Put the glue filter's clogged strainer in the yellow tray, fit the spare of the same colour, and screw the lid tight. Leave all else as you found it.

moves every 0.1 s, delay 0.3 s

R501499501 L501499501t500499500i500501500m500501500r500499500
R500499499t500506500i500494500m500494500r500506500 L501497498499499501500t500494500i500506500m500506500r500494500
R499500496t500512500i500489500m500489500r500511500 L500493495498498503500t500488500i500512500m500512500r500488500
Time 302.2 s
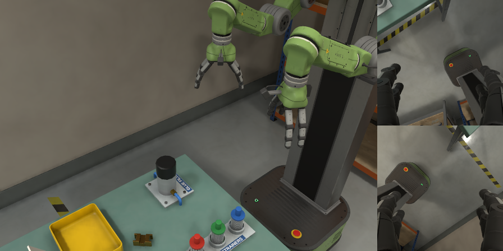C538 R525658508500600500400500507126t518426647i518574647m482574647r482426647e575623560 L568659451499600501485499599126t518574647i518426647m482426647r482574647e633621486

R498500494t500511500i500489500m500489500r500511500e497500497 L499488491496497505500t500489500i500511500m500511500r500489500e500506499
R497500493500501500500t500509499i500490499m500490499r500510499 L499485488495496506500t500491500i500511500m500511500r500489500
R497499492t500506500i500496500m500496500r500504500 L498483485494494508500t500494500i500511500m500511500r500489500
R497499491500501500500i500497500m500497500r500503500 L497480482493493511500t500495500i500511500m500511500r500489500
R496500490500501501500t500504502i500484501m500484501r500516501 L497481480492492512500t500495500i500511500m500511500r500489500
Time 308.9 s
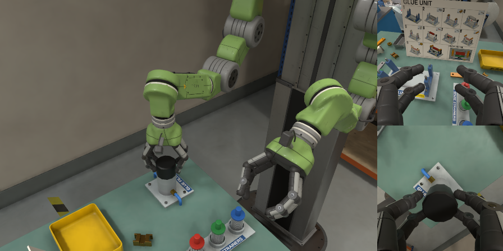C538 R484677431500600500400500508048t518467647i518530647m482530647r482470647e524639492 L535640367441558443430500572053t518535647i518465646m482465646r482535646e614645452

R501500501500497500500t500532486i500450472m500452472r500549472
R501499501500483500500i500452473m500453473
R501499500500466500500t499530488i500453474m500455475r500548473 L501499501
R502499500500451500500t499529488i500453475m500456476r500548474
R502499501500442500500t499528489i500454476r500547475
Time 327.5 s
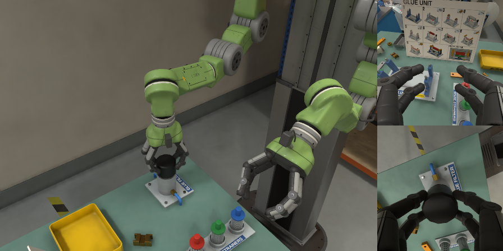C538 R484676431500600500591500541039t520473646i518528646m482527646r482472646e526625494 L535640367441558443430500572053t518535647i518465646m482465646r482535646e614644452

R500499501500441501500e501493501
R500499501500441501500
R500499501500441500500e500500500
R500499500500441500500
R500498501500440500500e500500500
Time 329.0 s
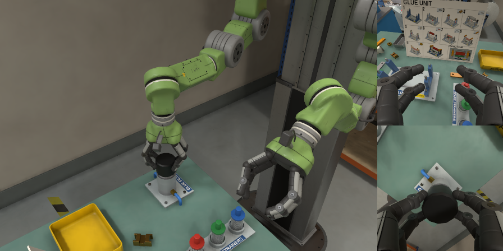C538 R483675431500600500401500514039t520472646i518528646m482527646r482472646e526619495 L535640367441558443430500572053t518535647i518465646m482465646r482535646e614644452

R499471503500501500500i502464484m502464484r502537484e498492498
R491469511500506500500t499525491i502464484m502463484r502537484e495493500
R481475520500511500500i502463484m502463484r502537484e493496503 L499500502
R474485527500515500500i502463484m502463484r502537484e492498507 L490502509500503499500
R472494532501517500500i502463484m502463484r502537484e492501509 L480505518501506499500
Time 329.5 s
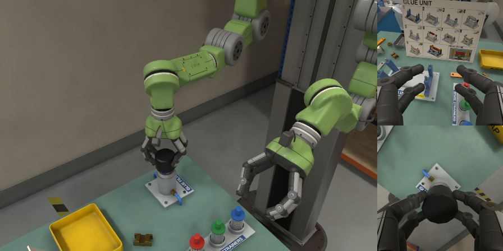C538 R483669431500600500401500515039t519472646i518528646m482528646r482472646e526618495 L535640367442558443430500572053t518535647i518465646m482465646r482535646e614645452

R472498535501518500500i502464484m502463484r502537484 L471507527501508498500
R473499536500518500500i502464484m502464484r502537484 L466510533501510498500
R475499536500518500500i502464484m502464484r502537484 L466511537501511499500
R478499537501518500500i502464484m502464484r502536484 L468511539501511499500
R480498537501518500500i502464484m502464484r502536484e495505511 L470510540501511499500e499499499
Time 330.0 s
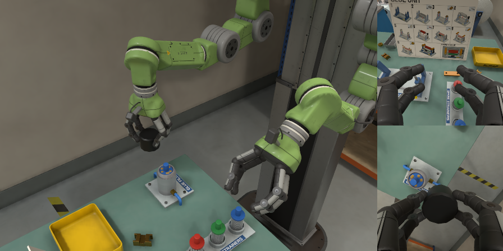C538 R470662445500600500409500540039t519472646i518528646m482527646r482472646e522617499 L527642373439559448435501576053t518535647i518465646m482465646r482535646e613645451

R481498537500517500500i502464484m502464484r502536484 L471510542501512500500
R484499535500516500500i502464484m502464484r502536484 L473511543501512500500
R487498531501514501500i502464484m502464484r502537484 L475510544501511500500
R493498519501508501500i502464484m502464484r502537484 L478511545501511501500
Ri502464484m502464484r502536484 L479511546500511501500
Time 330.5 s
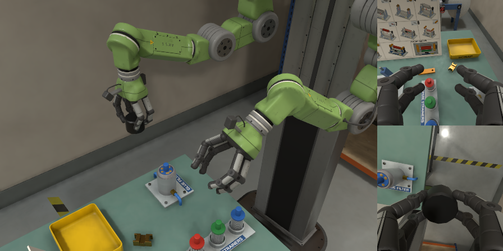C538 R458661464500600499426501568039t519472646i518528646m482527646r482472646e520619505 L509648394431561461452501587054t518535647i518465646m482465646r482535646e613645450

Ri502464484m502464484r502536484 L482511546500511501500
Ri502464484m502464484r502536484 L483511546500511502500
Ri502464484m502464484r502536484 L482515541500510502500
Ri502464484m502464484r502536484 L479519534500508502500
Ri502464484m502464484r502536484 L479522519501505501500
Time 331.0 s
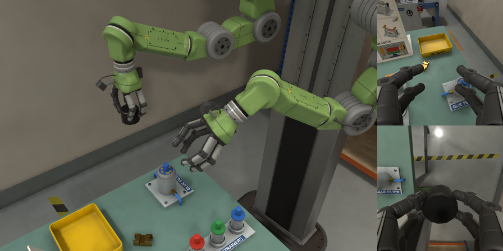C538 R454661472500600500436500577039t519472646i518528646m482527646r482472646e520619508 L497654418425561475469501595054t518535647i518465646m482465646r482535646e613646450

R501500501i502464484m502464484r502536484 L481519504
Ri502464484m502464484r502536484 L489511498
Ri502464484m502464484r502536484
Ri502464484m502464484r502536484 L502500499
Ri502464484m502464484r502536484
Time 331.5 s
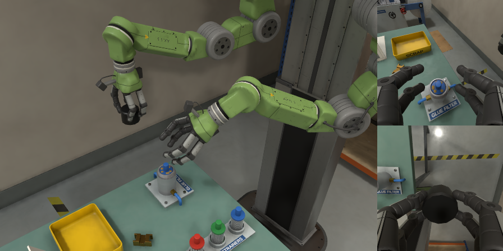C538 R454661472500600500436500577039t519472646i518528646m482527646r482472646e520619508 L486664432421560484480500598054t518535647i518465646m482465646r482535646e609648449

Ri502464484m502464484r502536484
R501499500i502464484m502464484r502536484
R501499499i502464484m502464484r502536484
Ri502464484m502464484r502536484
Ri502464484m502464484r502536484 L502499500
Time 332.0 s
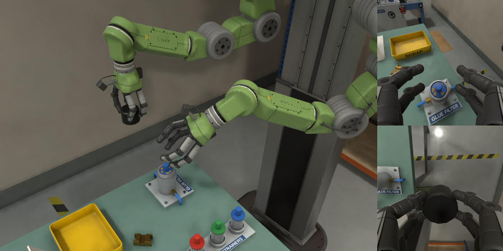C538 R454661472500600500436500577039t519472646i518528646m482527646r482472646e520619508 L485665431421560484480500598054t518535647i518465646m482465646r482535646e608648449

Ri502464484m502464484r502536484
Ri502464484m502464484r502536484
Ri502464484m502464484r502536484
R501499500i502464484m502464484r502536484 L499503499t500494500i500505500m500505500r500495500e500495500
Ri502464484m502464484r502536484 L496511498t500489500i500511500m500511500r500489500e498496500
Ri502464484m503464484r503536484 L495516498t500488500i500512500m500512500r500488500e498499500
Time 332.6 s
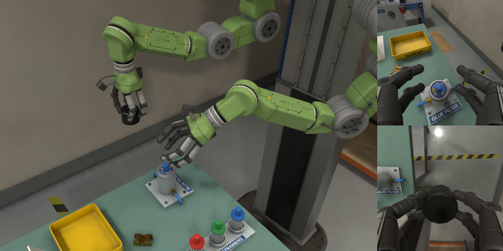C538 R454661472500600500436500577039t519472646i518528646m482527646r482472646e520619508 L485665431421560484480500598054t518535647i518465646m482465646r482535646e608648449

Ri503464484m503464484r503536484 L496518498t500488500i500512500m500512500r500488500e498503500
Ri503464484m503464484r503536484 L497514499t500488500i500512500m500512500r500488500e498503500
Ri503464484m503464484r503536484e499499500 L499512499t500492500i500512500m500512500r500488500e499504500
Ri503464484m503464484r503536484 L500508500t500494500i500505500m500505500r500495500
Ri503464484m503464485r503536485 L501503500i500505500m500505500r500495500
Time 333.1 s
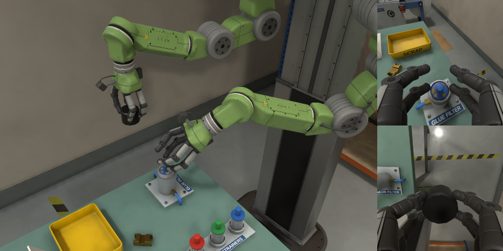C538 R454661472500600500436500577039t519472646i518528646m482527646r482472646e520619508 L483671430421560484480500598028t518521647i518477647m482477647r482523647e607647449

Ri503464484m503464485r503536485 Lt500497498i500503498m500504498r500495498
Ri503464484m503464484r503536484 Lt500494497i500508496m500510496r500490496
Ri503464484m503464484r503536484 Lt500492496i500512494m500515493r500485493
Ri503464484m503464485r503536485 Lm500514494
Ri503464484m503464485r503536485 L501491500
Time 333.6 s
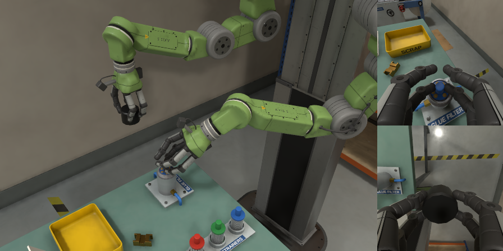C538 R454661472500600500436500577039t519472646i518528646m482527646r482472646e520619508 L482675430421559484480500598007t518511646i518488646m482486647r482514647e607649449

Ri503464484m503464485r503536485 L501475500t500503501i500496501m500504498r500496498
Ri503464484m503464485r503536485 L499459498i500495502m500503499r500497499
Ri503464484m503464485r503536485 L496452495500499500500i500496502
Ri503464484m503464485r503536485 L487460486500497500500t500498499i500503499m500509496r500491496
Ri503464484m503464485r503536485 L474478473500495500500t500494497i500509496m500515494r500486494
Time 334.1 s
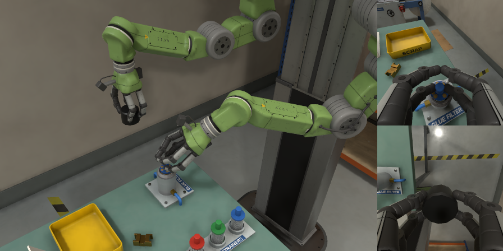C538 R454661472500600500436500577039t519472646i518528646m482527646r482472646e520619508 L482671430421560484480500598000t518507644i518494643m482486646r482514646e607648449

Ri503464484m503464485r503536485 L464493463500494500500i500509496
Ri503464484m503464485r503536485 L462498460500494500500
Ri503464484m503464485r503536485 L462499460499494501500t500503502i500497502m500504499r500496499
Ri503464484m503464485r503536485 L463499461499494501500i500495502m500503499r500497499
Ri503464484m503464485r503536485 L463499461500494501500
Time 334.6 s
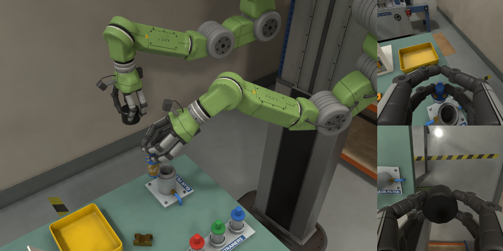C538 R454661472500600500436500577039t519472646i518528646m482528646r482472646e520619508 L472655420422560480475500597000t518507643i518494643m482487646r482513646e592643446

Ri503464484m503464485r503536485 L464501461500495500500t500498499i500503499m500509497r500491497
Ri503464484m503464485r503536485 L466509462500496500500t500494497i500509496m500514494r500485494
Ri503464484m503464485r503536485 L468521465500496501500m500514494
Ri503464484m503464485r503536485 L475528472499497501500r500486494
Ri503464484m503464485r503536485 L483528480499498500500t500503501i500497501m500504498r500496498
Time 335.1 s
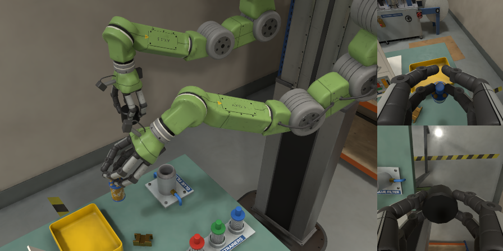C538 R454661472500600500436500577039t519472646i518528646m482528646r482472646e520619508 L451656398425560472465500594002t518509645i518491645m482486646r482514646e571635437

Ri503464484m503464485r503536485 L491520489i500495502m500503499r500497499
Ri503464484m503464485r503536485 L497509496500499501500i500496502
R502498501500501500500i503464484m503464485r503536485 Lt500498499i500503499m500509497r500491497
Ri503464484m503464485r503536485 Lt500494497i500509496m500515494r500486494
R502499500500500500500i503464484m503464485r503536485 Lt500494498m500514494r500486494
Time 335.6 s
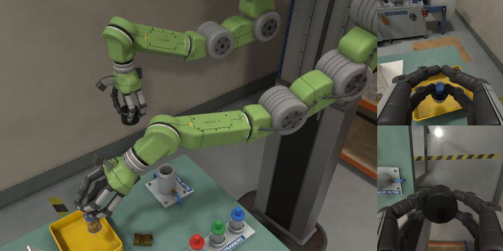C538 R454661472500600500436500577039t519472646i518528646m482528646r482472646e520619508 L439668385427560468461500592001t518509645i518492644m482486646r482514646e558629431

Ri503464484m503464485r503536485
Ri503464484m503464485r503536485 Lt500501500i500499500m500507497r500492497
Ri503464484m503464485r503536485 Lt500504502i500496502m500503499r500497499
Ri503464484m503464485r503536485
Ri503464484m503464485r503536485 L502499500t500499499i500501499m500509497r500492497
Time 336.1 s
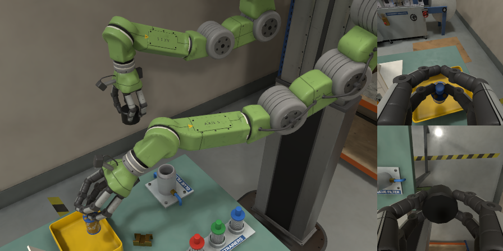C538 R454661472500600500436500577039t519472646i518528646m482528646r482472646e520618508 L439668385426559468460500592000t518507644i518494643m482487646r482513646e558629431

Ri503464484m503464485r503536485 L502508500t500493497i500508496m500514494r500486494
Ri503464484m503464485r503536485 L502520500
Ri503464484m503464485r503536485 L502526500
Ri503464484m503464485r503536485 L501524500t500502501i500499501m500506498r500493498
R501499500i503464484m503464485r503536485 L501518500t500504501i500496502m500503499r500496499
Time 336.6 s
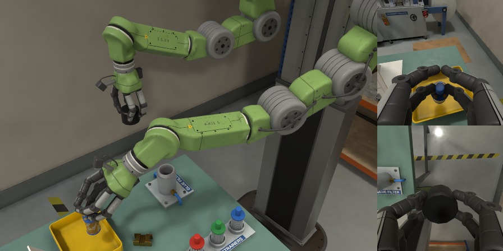C538 R454661472500600500436500577039t519472646i518528646m482528646r482472646e520618508 L438669385426559468460500592000t518507644i518493643m482487646r482514646e558629431

Ri503464484m504464485r504536485 L502512501t500503501
Ri503464484m504464485r504536485 L502505501t500499499i500501499m500508497r500492497
Ri504464484m504464485r504536485 Lt500494498i500508497m500513495r500487495
Ri504464484m504464485r504536485 L502499500i500509496m500514494r500486494
Ri504464484m504464485r504536485
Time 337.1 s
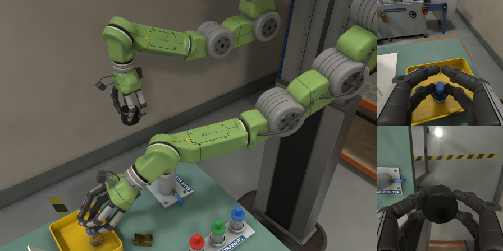C538 R454661472500600500436500577039t519472646i518528646m482528646r482472646e520618508 L438681385426559468460500592002t518509645i518491645m482486646r482514646e557630430

Ri504464484m504464485r504536485 Lt500501501i500499501m500507498r500493498
Ri504464484m504464485r504536485 Lt500503501i500495502m500503499r500497499
Ri504464484m504464485r504536485 Lt500504501i500495501m500502499r500498499
Ri504464484m504464485r504536485 L502500500t500511502i500488502m500495500r500505500
Ri504464484m504464485r504536485 Lt500520502i500479502m500485501r500515501
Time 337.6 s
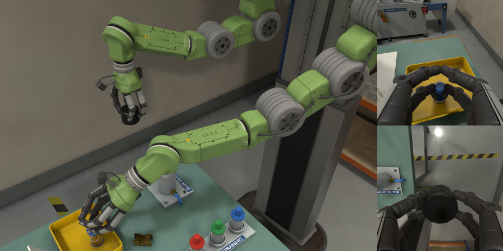C538 R454661472500600500436500577039t519472646i518528646m482528646r482472646e520618508 L438681385426559468460500592000t518507644i518494644m482486646r482514646e557631430

Ri504464484m504464485r504536485 L502500500t500522501i500477502m500480501r500520501
Ri504464484m504464485r504536485 L501493500
Ri504464484m504464485r504536485 L502478500
Ri504464484m504464485r504536485 L507464501
Ri504464484m504464485r504536485 L521461503
